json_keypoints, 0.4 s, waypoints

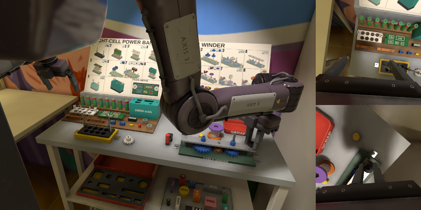R 344 -508 63, 0 0 -100, -79 -61 0, 22. L 408 217 184, 34 0 -94, 0 -100 0, 110. Base. Camera -238 -291 457, 89 16 -43, 19 -98 1
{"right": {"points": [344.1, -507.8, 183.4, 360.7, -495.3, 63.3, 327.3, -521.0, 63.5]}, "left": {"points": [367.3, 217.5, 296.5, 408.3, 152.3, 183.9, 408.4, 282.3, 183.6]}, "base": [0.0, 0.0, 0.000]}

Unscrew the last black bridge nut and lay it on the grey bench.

{"right": {"points": [344.1, -507.8, 185.2, 350.5, -500.5, 65.1, 337.4, -515.8, 65.2]}, "left": {"points": [367.2, 218.0, 296.5, 408.3, 152.8, 184.0, 408.3, 282.8, 183.6]}, "base": [0.0, 0.1, 0.000]}
